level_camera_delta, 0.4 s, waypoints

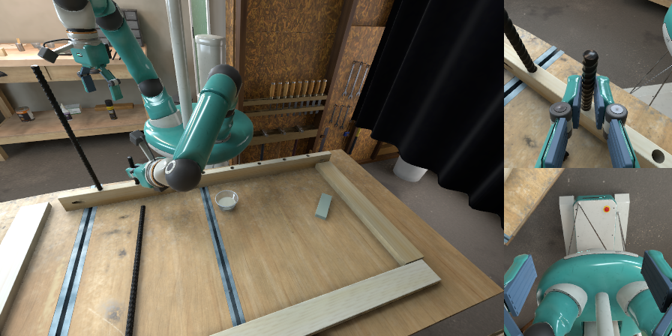R -403 259 629, 0 100 0, -90 0 43, 96. L -294 407 481, -74 42 53, 58 1 81, 12. Camera 514, 4 62 79, 100 -6 0

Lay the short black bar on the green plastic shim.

R500500500 L508456500498501499489
